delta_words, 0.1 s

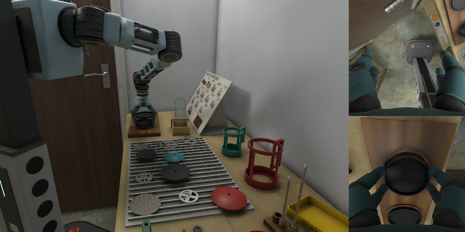R -161 384 1087, 0 100 0, -98 0 -17, 74, tips 19 -45 131, 19 46 131, -19 46 131, -19 -46 131. L -522 52 1209, 0 100 0, 91 0 -41, 112, tips 19 66 131, 19 -66 131, -19 -66 131, -19 66 131. Base. Camera 1201, 0 32 95, 100 1 0

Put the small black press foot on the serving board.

R left 1 down 12 tipaway 0 close 15t500513500i500478499m500478499r500522499 L right 0 B500500500
